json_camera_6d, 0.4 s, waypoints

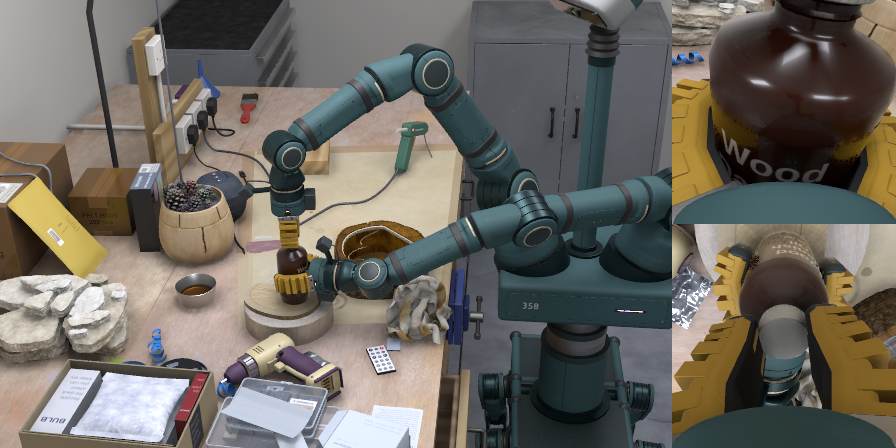R -93 27 1997, 4 87 49, 1 -50 87, 24. L -106 101 2045, -94 -5 35, 33 -48 81, 59. Camera 2120, -4 -87 -50
{"right": {"position": [-0.093, 0.027, 1.997], "rotation": [-0.999, 0.031, 0.034, 0.014, -0.496, 0.868], "gripper": 0.024}, "left": {"position": [-0.106, 0.101, 2.045], "rotation": [-0.121, -0.876, -0.466, 0.329, -0.478, 0.814], "gripper": 0.059}}

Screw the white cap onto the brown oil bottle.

{"right": {"position": [-0.093, 0.031, 1.999], "rotation": [-0.844, -0.234, 0.483, 0.535, -0.436, 0.723], "gripper": 0.008}, "left": {"position": [-0.106, 0.102, 2.045], "rotation": [-0.123, -0.876, -0.466, 0.328, -0.480, 0.814], "gripper": 0.049}}
